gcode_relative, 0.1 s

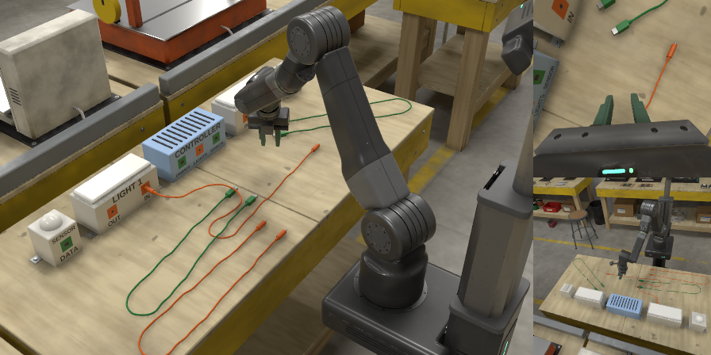R 583 -246 947, 13 -23 -97, -87 -50 0, 30. Base. Camera -352 974 1987, 49 -63 -61, -80 -60 -2

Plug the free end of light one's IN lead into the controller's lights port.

G91 G1 X-9.3 Y-20.9 Z-1.4 A0.1 B0.0 C-3.9 S30.4
